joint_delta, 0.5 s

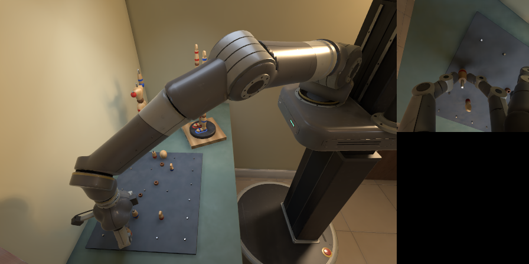R joints -39 72 -25 62 15 62 60, 692 304 56, 0 1 -100, 39 -92 0, 15, tips 0 -21 175, 30 123 159, 0 17 177, -30 122 159. Torso joints 820. Base. Camera 432 596 692, 4 -77 -63, -100 -2 -4

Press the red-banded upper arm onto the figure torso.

R497481496510492512497485t500521490i500485512m500469485r500485511 B500500500
